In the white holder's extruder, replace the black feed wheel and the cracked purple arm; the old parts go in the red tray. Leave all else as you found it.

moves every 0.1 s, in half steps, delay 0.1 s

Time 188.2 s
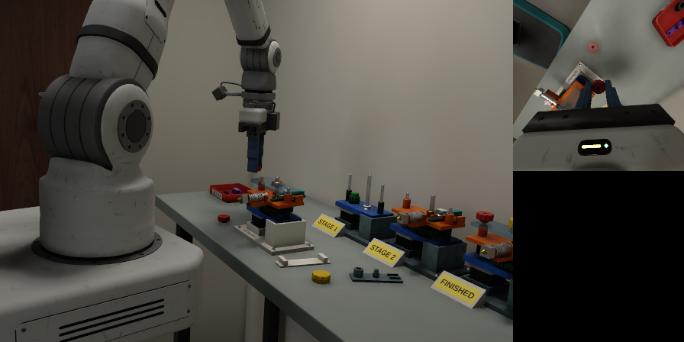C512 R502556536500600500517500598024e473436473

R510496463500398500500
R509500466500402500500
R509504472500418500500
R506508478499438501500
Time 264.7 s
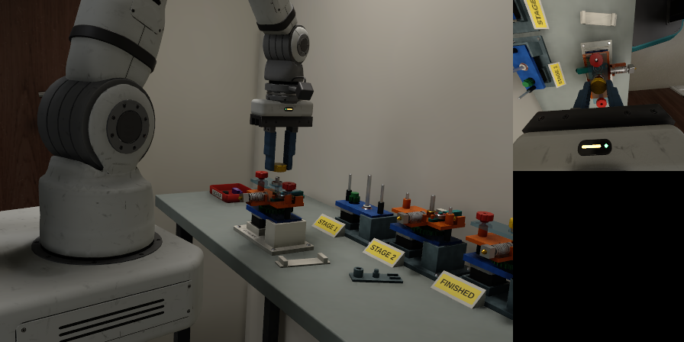C512 R513552512500600500411500454028e473429457

R499510499
R499510499
R500510500
R500510500
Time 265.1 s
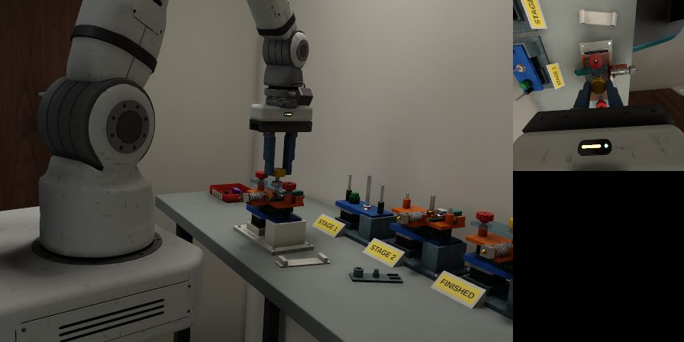C512 R513554512500600500411500454028e474430458

R500508500
R500508500
R501508499
R501508499
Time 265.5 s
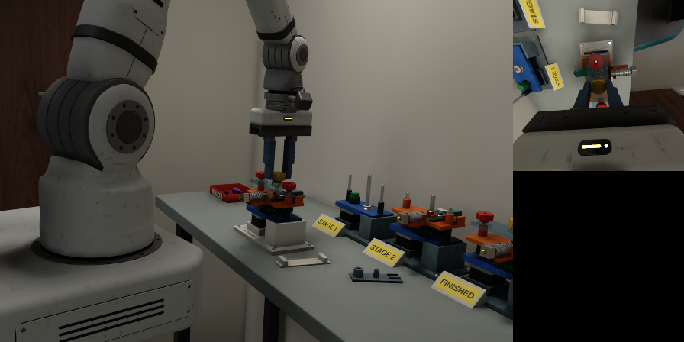C512 R513556512500600500411500454028e475431459

R500508500
R500500500
hold
hold
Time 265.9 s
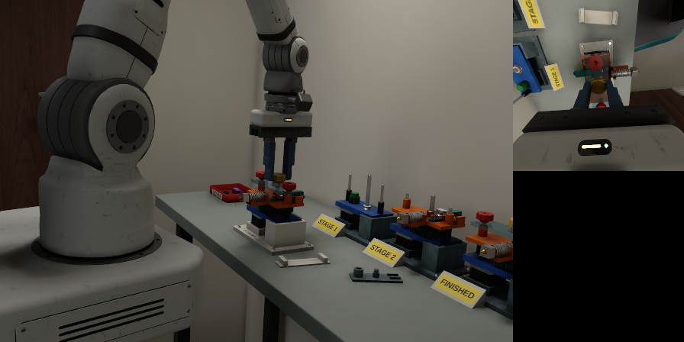C512 R513556512500600500411500454028e475431460

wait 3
R500502500
R500506500
R500508500
R500512500
R500514500
R499516499
hold
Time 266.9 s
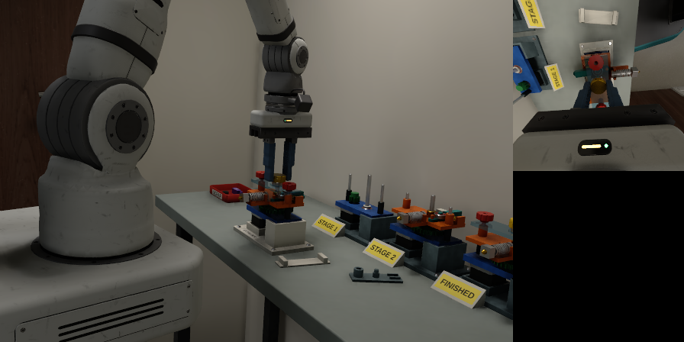C512 R513557512500600500411500454028e476431460

R500514500
R500508500
R500504500
R500498500
R500494500
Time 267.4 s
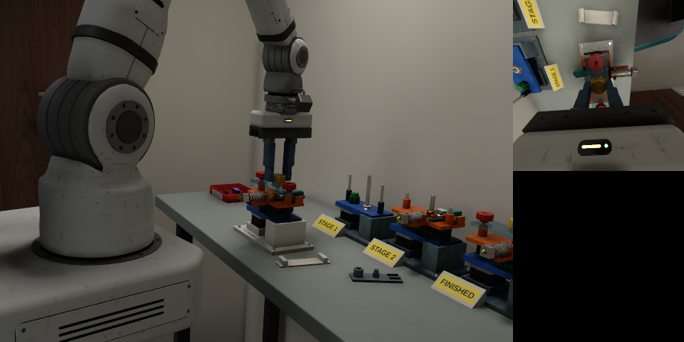C512 R513557512500600500411500454028e476431460

hold
R500492500
hold
hold
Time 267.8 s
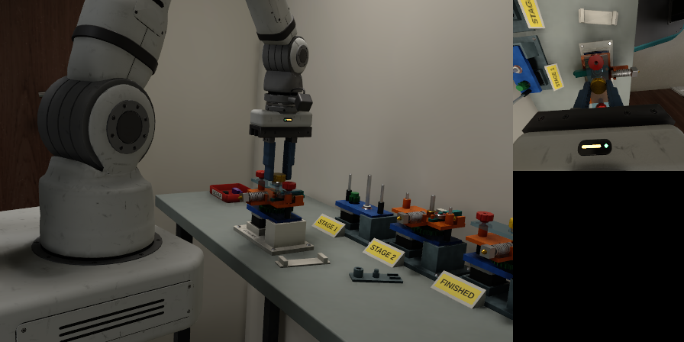C512 R513556512500600500411500454028e475431459

hold
R500500500
R500504500
hold
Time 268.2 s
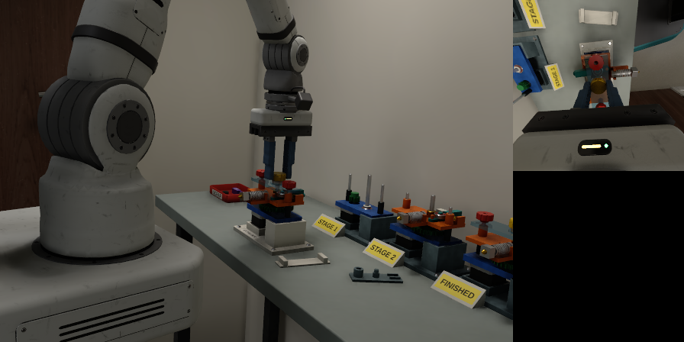C512 R513556512500600500411500454028e475431459

R500502500500500500514
hold
hold
hold
hold
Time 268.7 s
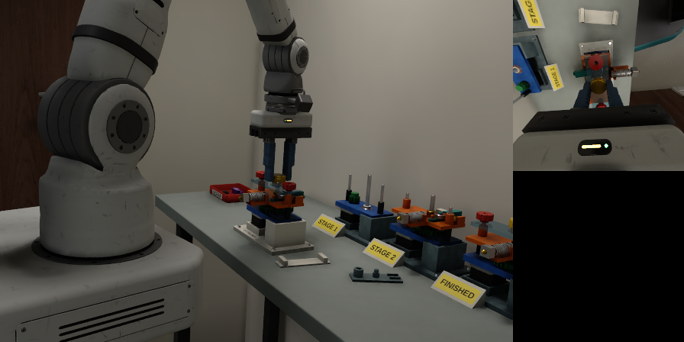C512 R513557512500600500411500454028e476431460

hold
hold
hold
R500496500
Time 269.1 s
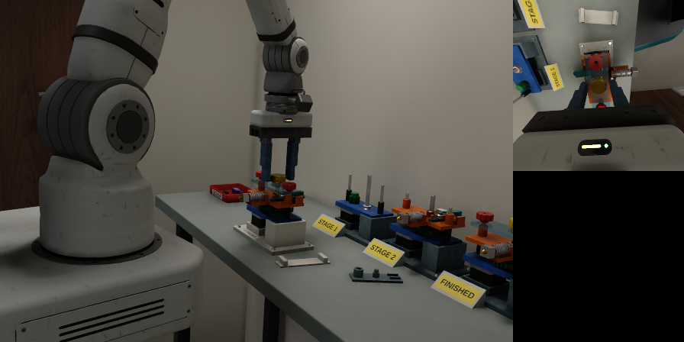C512 R513556512500600500411500454042e476431460

R500478500
R496456498
R483444494
R465446492
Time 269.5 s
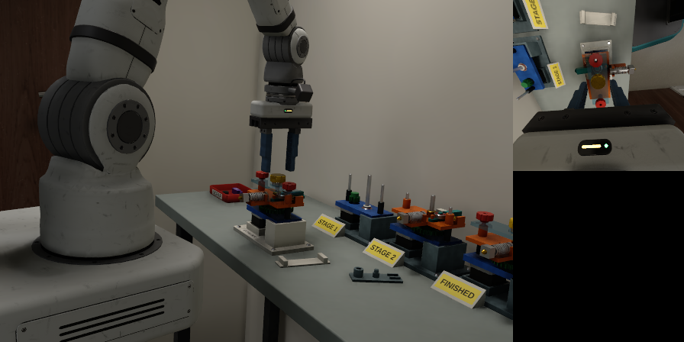C512 R513550512500600500411500454042e473429457

R434472485
R409500479
R396520477
R397530476
